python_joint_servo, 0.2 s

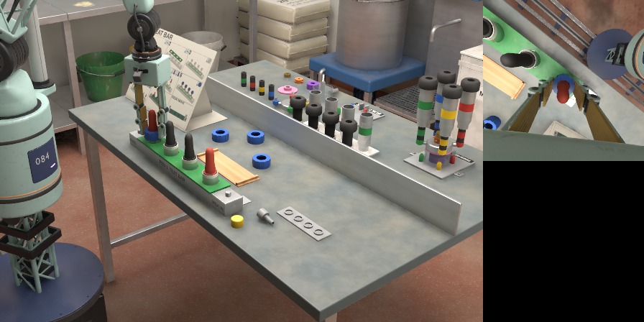R joints -19 27 143 2 10 108, 466 154 94, 0 1 -100, -100 1 0, 54. Torso joints 123. Base. Camera 1460 -1376 939, -36 80 -47, 91 41 0
arm.servo_j([-0.336, 0.477, 2.496, 0.028, 0.166, 1.890])
arm.gripper.move(0.054)
torso.move(0.123)
base.move(0.000, 0.000, 0.000)

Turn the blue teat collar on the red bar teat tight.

arm.servo_j([-0.336, 0.477, 2.496, 0.029, 0.166, 1.890])
arm.gripper.move(0.068)
